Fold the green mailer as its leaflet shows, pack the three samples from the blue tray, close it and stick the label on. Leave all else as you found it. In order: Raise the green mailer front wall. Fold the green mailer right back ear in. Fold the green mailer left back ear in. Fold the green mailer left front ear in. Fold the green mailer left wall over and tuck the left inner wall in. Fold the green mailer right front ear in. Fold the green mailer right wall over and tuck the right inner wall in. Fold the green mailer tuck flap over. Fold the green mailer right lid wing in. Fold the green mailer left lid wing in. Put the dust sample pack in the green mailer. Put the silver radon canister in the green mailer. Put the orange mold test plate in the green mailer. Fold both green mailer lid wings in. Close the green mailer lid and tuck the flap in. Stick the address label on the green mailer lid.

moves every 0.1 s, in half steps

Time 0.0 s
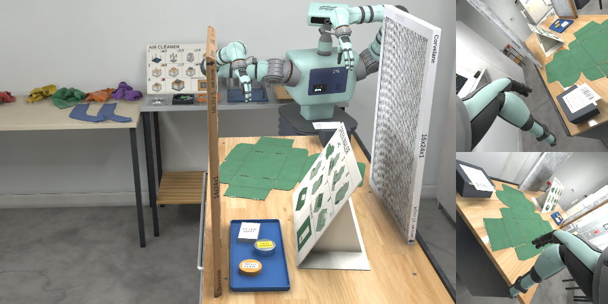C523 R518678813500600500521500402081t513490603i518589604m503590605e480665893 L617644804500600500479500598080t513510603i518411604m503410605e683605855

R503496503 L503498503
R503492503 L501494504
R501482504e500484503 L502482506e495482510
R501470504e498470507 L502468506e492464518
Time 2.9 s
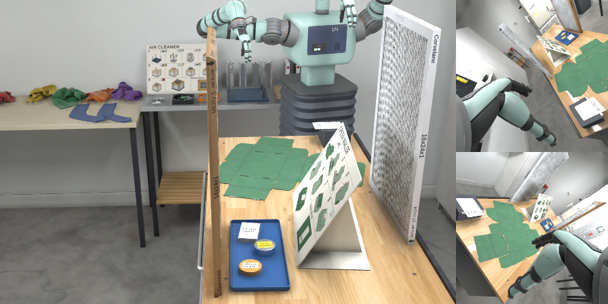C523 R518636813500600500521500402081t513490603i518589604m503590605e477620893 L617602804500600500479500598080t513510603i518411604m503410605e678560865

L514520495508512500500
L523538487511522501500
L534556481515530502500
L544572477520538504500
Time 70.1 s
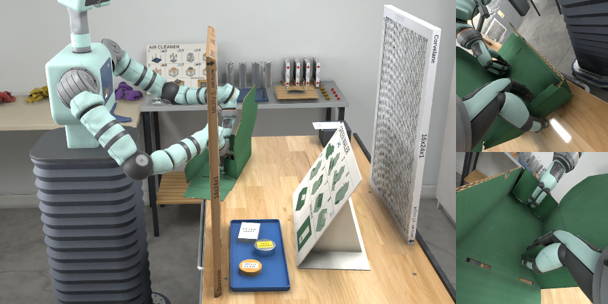C523 R496717710501600500555500583000t517535604i521545605m504543602e429679644 L499712759510596524512475596040t513489605i517437605m504435605e440671810

L500496506t500491499
L500496506i500504499
L498496504i500505499m499503500
L498496504t500497500i500506499
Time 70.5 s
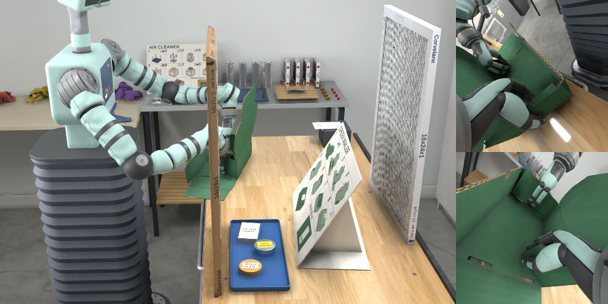C523 R496717711501600500555500583000t517535603i522546605m504544602e429679644 L499712760510596524512474596031t513482604i517439605m504437605e439671811

Lt500495499m500503500
L499494501t500493499i500506499m500503500
L499494501t500492499i500506499m500504500
L499494501t501492499i500506499
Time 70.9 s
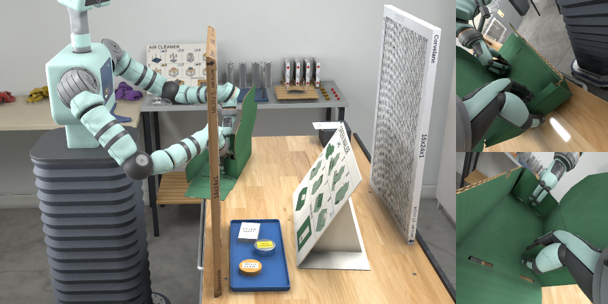C523 R496717711501600500555500583000t517535603i522546605m504544602e429679644 L499711761510596525512474596024t513479604i518444604m503441605e440670811

Lt501490498i500507499m500504499
Rt498522489i495485492 Lt501489498i500507499m500504499
Lt501487497i500507498m500504499
Lt501486496i499508498m500504499
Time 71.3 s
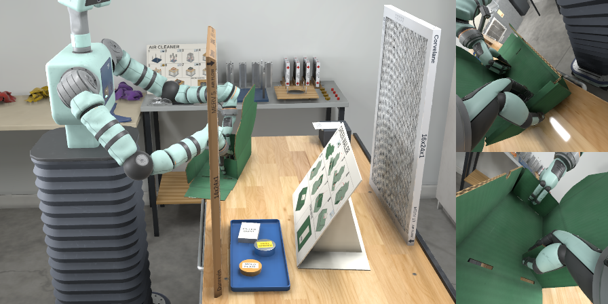C523 R496717711501600500555500583000t515536603i515546604m504544602e429679644 L499711761510596525512474596016t514475604i518447604m503445604e440670811

Lt501487496i499509497m500505499
Rt502520490m500497499 Lt500487496i499509497
Lt501486496i500509497m500504499
Lt501484495i500509497m500504499
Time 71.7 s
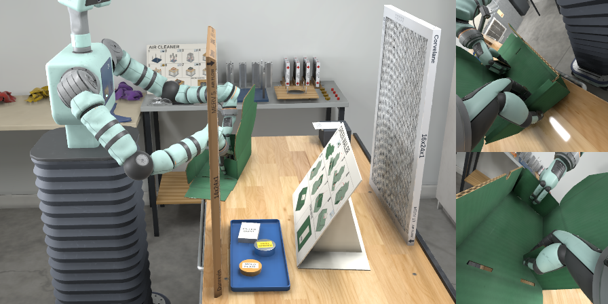C523 R496717711501600500555500583000t514536603i514546604m504544602e429679644 L499711761510596525512474596011t514473603i517450604m503448604e440670811

Lt501483494i500510497m501505499
L497498500496502496500t501483494i500510497m501505499
L496500501487504488500t501483493i500511496m500505498
L496502504480506480500t501482493i499512495m500506498
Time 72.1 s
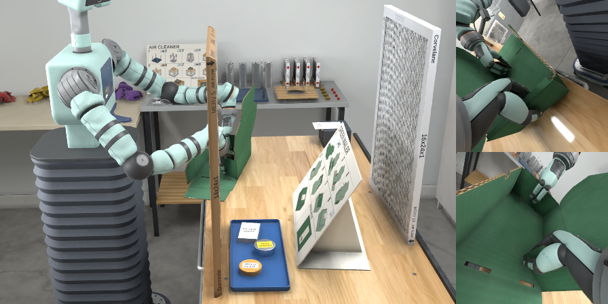C523 R496717711501600500555500583000t514536603i514546604m504544602e429679644 L499711761515597520513478597005t514470603i518453604m504450604e437672813

L494502505477506477500t501481492i499513495m500507498
L495504507477506477500t502480491i499513494m500507497
L497508508477506477500t503478491i499514494m500508497e457538506
L497510508479506479500t503478490i498515493m500508496
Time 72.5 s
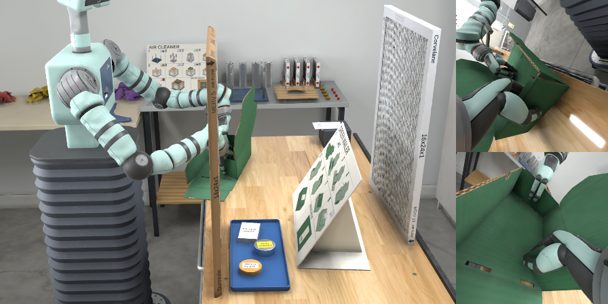C523 R496717711501600500555500583000t514536603i514546604m504544602e429679644 L499712761532595502515493599004t513469603i518453604m503451604e428680817

Rt501520490i503483492 L497512508479508479500t503479491
L498520507481506482500
L501532504
L503538503t504478490i503514494m501507497
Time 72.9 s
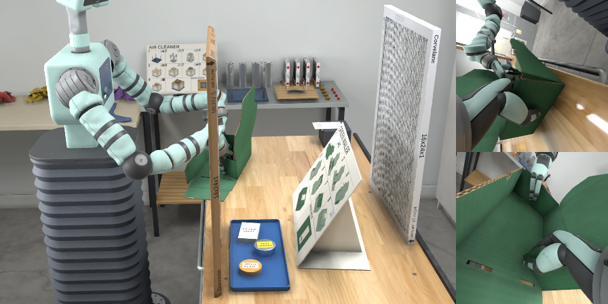C523 R496717710501600500555500583000t514536603i515546604m504544602e429679645 L498713762543590489518503598003t510468603i514453604m503452604e422685817

hold
hold
L501524504
L501526504t506481492i498512495m501506498
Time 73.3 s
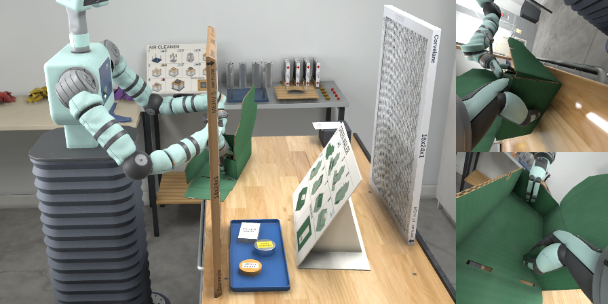C523 R496717710501600500555500583000t514536603i515546604m504544602e429679645 L499715762543589489518503598003t509468603i519453604m503451604e421685817

L502528506t505482493i498511496m501505499
Lt505483494
L502528506t505484494i500510496m500505498
hold
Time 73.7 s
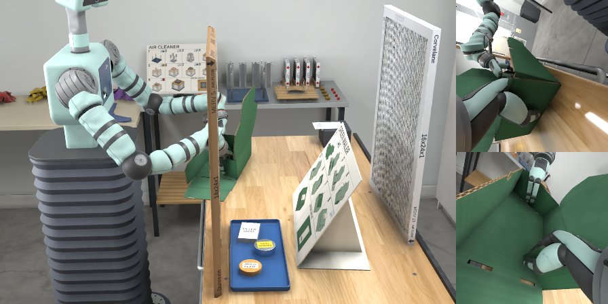C523 R496717710501600500555499583000t514536603i515546604m504544602e429679645 L499715762543590490518503598004t509469603i518453604m504451604e421685817

L504526507t506484494m500504498
hold
Lt505485495i499508497
L502526509t505486495
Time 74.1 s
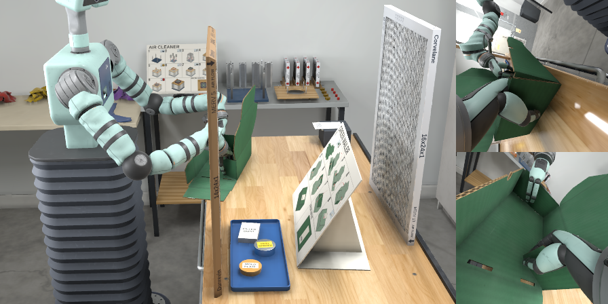C523 R496717710501600500555499583000t514536603i515546604m504544602e429679645 L499715762543590490518503598004t509469603i518453604m504451604e421685817

L502528509t505487496i499507497m500503499
L502530509t505488496
hold
Rt501519491i502483491m500497498 L504530510
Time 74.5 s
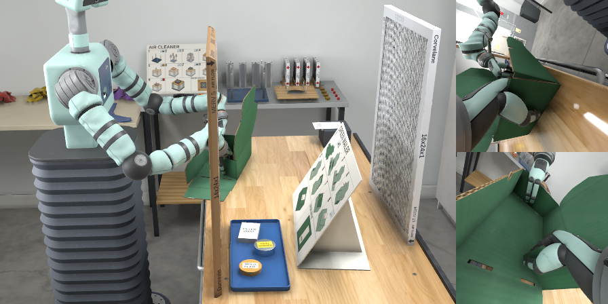C523 R496717710501600500555499583000t514536603i515546604m504544602e429679645 L498715762542590490518503598004t509469603i518453604m504451604e422685817

Lt505488496
hold
hold
Ri500484492
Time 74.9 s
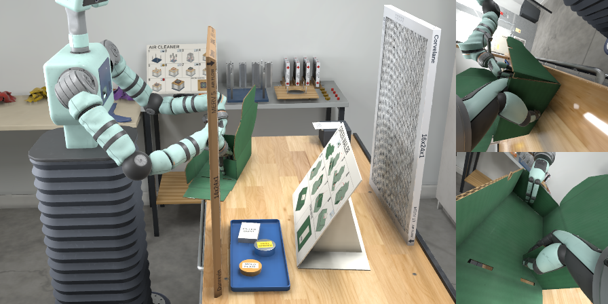C523 R496717710501600500555499583000t514535603i516546604m504544602e429679645 L498716762542590490517502598004t509469603i518453604m504451604e422685817

Lt505491498i500505499m500502500
Rt500520490i499486493 Lt505493498i500503499m500501500
Ri498488495 L504530510t505494499
Rt499522489i496491496 L504530510t504495499i500502499m500501500
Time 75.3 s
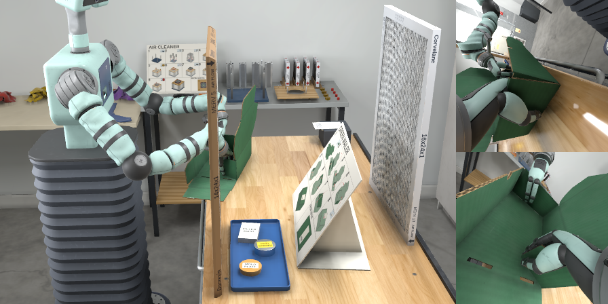C523 R496717710501600500555499583000t516534604i521545604m504543601e429679645 L498716762542590491517502598006t510470603i518453604m504451604e422685817

Ri495493497m500499500 L504532510t504496499
Rt499521490i497489495 Li500501500
Ri498485493m500498499 L504530510t503496499
Lm500501500
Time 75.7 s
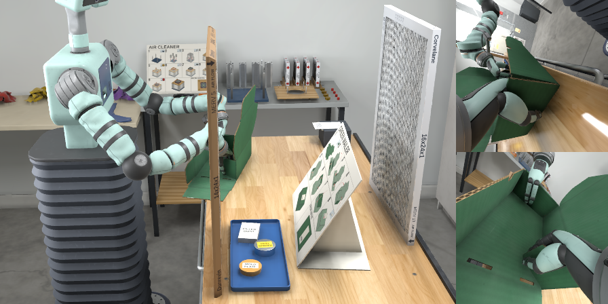C523 R496717710501600500555499583000t515536603i516547605m503544602e429679645 L498716762541591491517502598006t510471604i518452605m504451605e422685817

Rt500519491i499484492 Lt503496499
Ri501482491 Lm500500499
Rt500518492i500484492 L505526509t503495499i499503499m500501499
Rt498517492i498490496m500499500 L505516506t503489497i499506498m500503499
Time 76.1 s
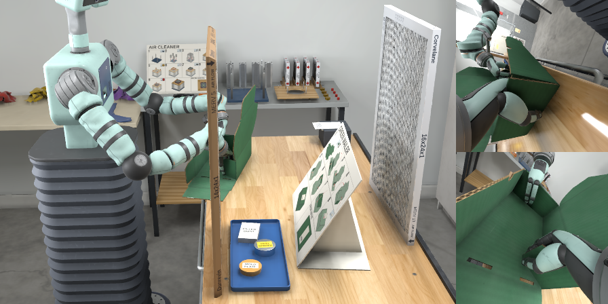C523 R496717710501600500555499583000t516535604i519546604m503543602e429679645 L498716762541591491518502598006t511471604i518452605m504450604e422685817

Rt498516493 L504504504t504484494i499509496m500505498
R502500506t498515493 L493502504496496496500t504484494i500509496
R500500506t498514494m500500499 L480504505496488496500t503483494i500510496m500505498
R495500507 L469504504497486497500
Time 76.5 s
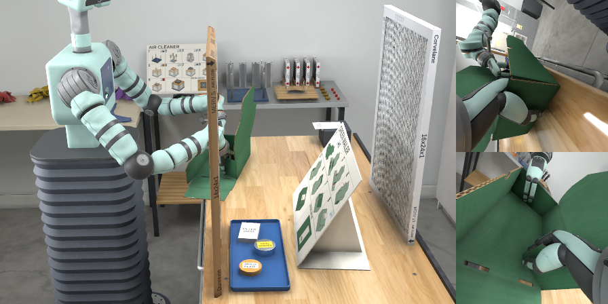C523 R497717711500600500555500583000t516535603i519547605m503544602e429679645 L497716763542590493512503599005t511470604i518454604m503451604e419686818

Rt497513494m500501500 L464504502500486497500
R494500502i498490496 L465504499500486497500t504483493
R496500504 L467504500499486499500
L469504498499486499500
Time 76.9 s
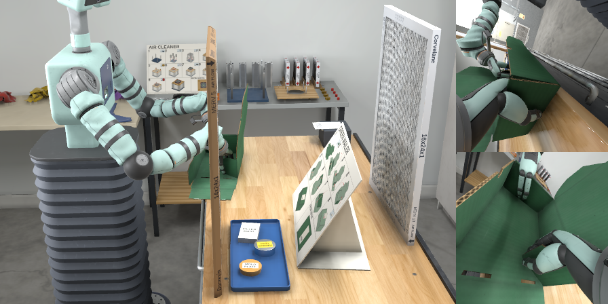C523 R496717712500600500555500583000t515535603i519546605m503545602e429679645 L490716763543590497501503600004t511470604i518454604m503452604e412689820

R497500503t499512495m500498499 L469504498500486497500
R497500503 L472504498500488497500e464520492
L477504499499490499500
hold
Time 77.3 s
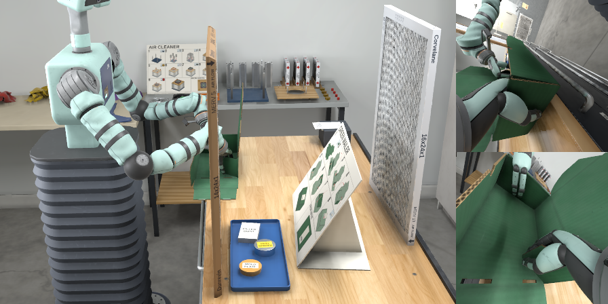C523 R495717713500600500555500584000t515535603i519546605m503546602e429679645 L485716763543590501492503600004t511470604i518454604m503452604e405693819

hold
hold
R500508500t499506498i499495498m500499500 L496500498t502491497i499504498m500502499
R499516499t499500500i500499500m500499500 L496494498t499500500i500500501m500501500
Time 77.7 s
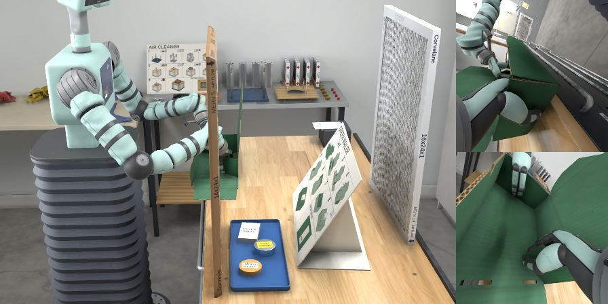C523 R495717713501600500555499584000t515535603i519546605m503545602e429679646 L485716763543590501492503600005t511471604i518453604m503451605e405693819

R499516496t500499500i500501500m500501500 L496484498t500501500i500499500m500499500
Rt500498500i500502500m500502500 L499470499500500500500t500501500i500499500m500498500
Rt500497500i500503500m500503500 L503452500501504513500t500501500i500498500m500497500
Ri501504500m500503500 L504440499501508526500t500502500i500497500m500497500
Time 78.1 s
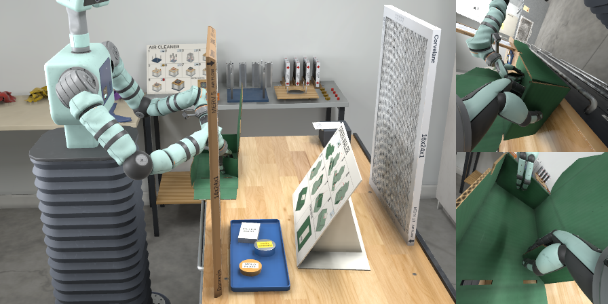C523 R495718713501600501555499584000t515534602i519547604m503548602e429680646 L484708763537593500494502600010t511473604i518451605m503449605e409690821

Rt500496501i501504501 L507438499503508530500t501509500i500490500m500492500
Rt500495501i501505501m500499500 L510440496503508530500t502514500i500485500m500487500
Rt500494502i501505502 L516446485501510531500t501517500i500482500m500483500
Ri501506502 L524458470500508530500t501512500i500487500e574452475
